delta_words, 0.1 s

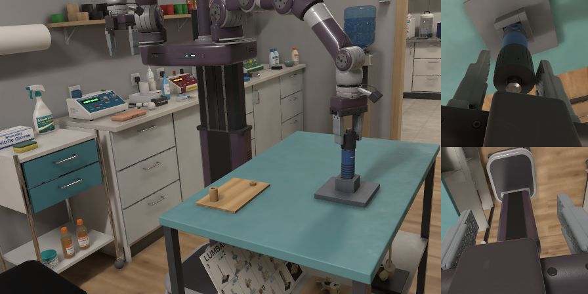R -342 92 1474, 0 100 0, -84 0 54, 94. L 341 361 1152, 0 100 1, 91 0 41, 54. Base. Camera 537, -2 30 95, 100 7 0

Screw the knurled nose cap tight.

R right 0 tipaway 0 L right 1 up 1 tipaway 0 B500500500
